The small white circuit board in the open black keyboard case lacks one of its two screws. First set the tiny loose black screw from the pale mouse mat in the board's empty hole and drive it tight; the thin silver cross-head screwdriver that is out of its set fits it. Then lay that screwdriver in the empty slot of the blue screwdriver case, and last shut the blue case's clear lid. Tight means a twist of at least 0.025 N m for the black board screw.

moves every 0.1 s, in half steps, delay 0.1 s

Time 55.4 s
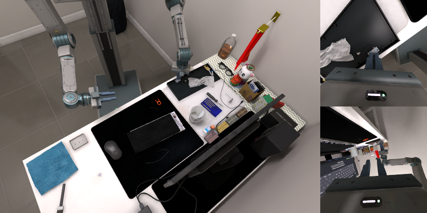C562 R448706374590528533471485594020e375675441 L542732427500600500402500519005e528654513

hold
hold
L499510502500528500500
L499510502500558500500
L499510502500594500500
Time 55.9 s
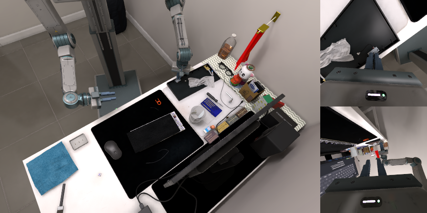C562 R448706374590528533471485594020e375675441 L542732427500600500403500526005e528654513

L499510502500616500500
L500510500502632501500
L498508499502638501500
L497508500502640501500
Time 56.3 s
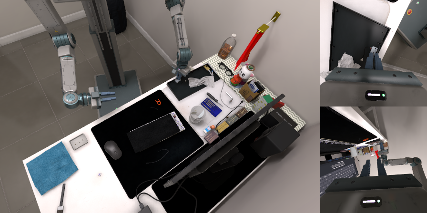C562 R448706374590528533471485594020e375675441 L542732427500600500438500578005e528654513

L497510500500640500500
L497510500500640500500
L497508500500642500500
L496508502502642501500
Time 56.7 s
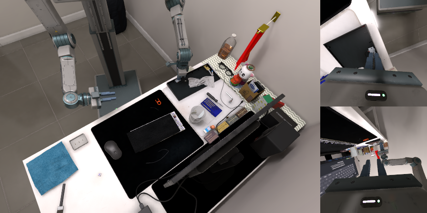C562 R448706374590528533471485594020e375675441 L542732427501600500511500599005e527655513

L494508501502642501500
L494508501502640501500
L496508502502640501500
L495508504502640501500
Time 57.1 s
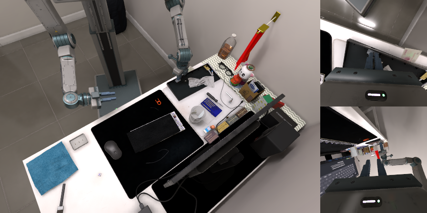C562 R448706373590528533471484594020e375675441 L542732426501600500578499563005e527655513

L495508504502642501500
L495508504502642501500
L495508504502642501500
R499498502 L497508505502640501500
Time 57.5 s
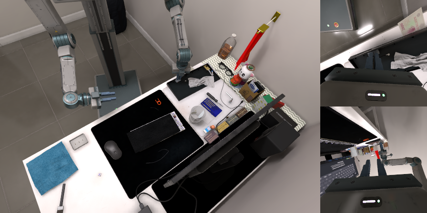C562 R448706373590528533471484594020e375675441 L542732426501600500599499489005e527655513

L497508505502640501500
L497508505502640501500
L497508505500642500500
L498508506500642500500
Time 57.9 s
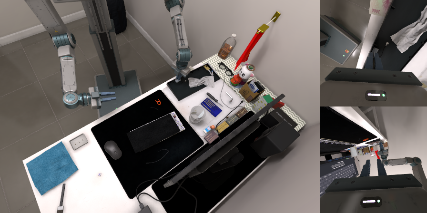C562 R448706374590528533471484594020e375675441 L542732426500600500563500422005e527655513

L498508506500642500500
L498508506502642501500
L498508506502642501500
L499508504500640500500
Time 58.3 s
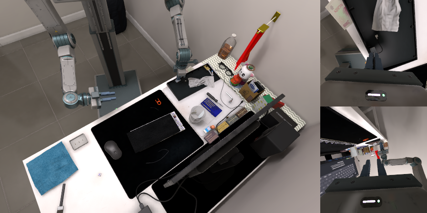C562 R448706374590528533471484594020e375675441 L542732427500600500489500401005e527655513

L501508506500638500500
L499508504500626500500
L499508504500606500500
L499508504500572500500
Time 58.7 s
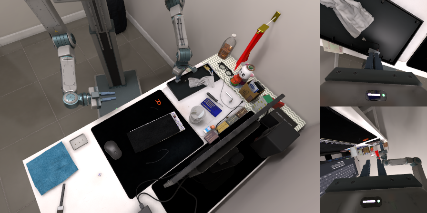C562 R448706374590528533471484594020e375675441 L542732427500600500425500434005e527655513

hold
L500500503
L500492503
L500486503
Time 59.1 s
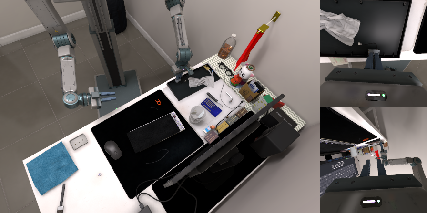C562 R448706374590528533471484594020e375675441 L542732427500600499412500453005e528654514

L499482502501496498500
L496482502501472498500
L496488502500442500500
L497494500500410500500
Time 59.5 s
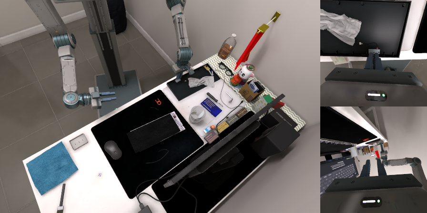C562 R448706374590528533471484594020e375675442 L542730427500600500416500446005e529653514

L497496500500386500500
L498498499500370500500
L497498500500364500500
L497498500500362500500
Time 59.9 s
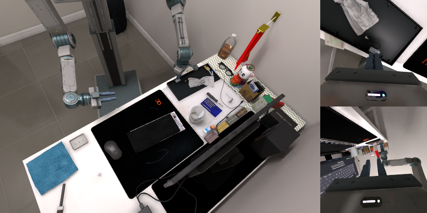C562 R448706373590528533471484594020e375675442 L542730427500600500463500407005e529653514

L497498500500360500500
L498498499500360500500
L498498499500360500500
L498498499500360500500
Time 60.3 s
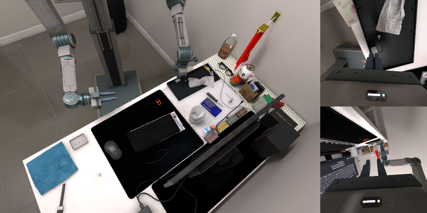C562 R448706374590528533471484594020e375675442 L542730427500600500539500408005e529654514

L499496502500360500500
L499496502500360500500
L499496502500360500500
L500498500500360500500
